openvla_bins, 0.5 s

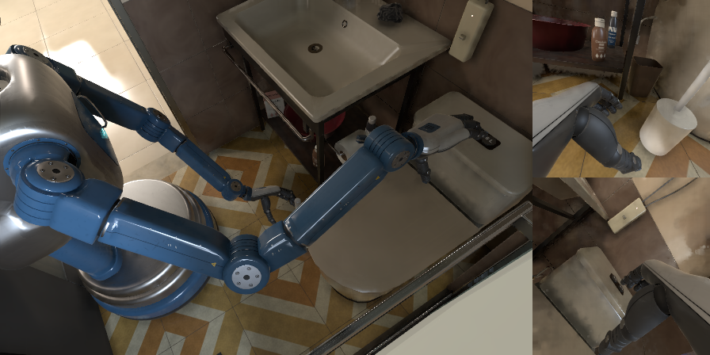R 488 -64 883, 62 44 65, 61 -79 -5, 136, tips 21 -14 176, 30 143 179, 6 147 178, -18 148 173, -40 146 147. L 87 166 1508, 57 77 28, -72 63 -29, 118, tips 21 4 177, 30 -136 178, 5 -136 178, -18 -137 173, -39 -138 151. Camera 1446, -15 -53 -84

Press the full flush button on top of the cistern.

189 129 138 138 138 144 255 128 128 128 128 128 128 128 128 128 128 128 128 128 128 128 128 128 128 128 128 128 221 128 128 128 128 128 128 128 128 128 128 128 128 128 128 128
